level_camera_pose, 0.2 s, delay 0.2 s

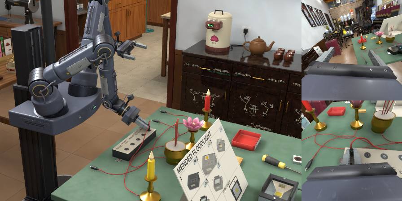R 2 882 1709, 83 50 -27, -31 0 -95, 11. L -52 647 2177, 84 7 -54, -53 33 -78, 110. Base. Camera 1722, 1 40 92, 100 -2 0
R501721677583550473469500405011 L487662794584507446447533422110 B500500500

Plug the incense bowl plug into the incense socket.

R500721677582551473469500405000
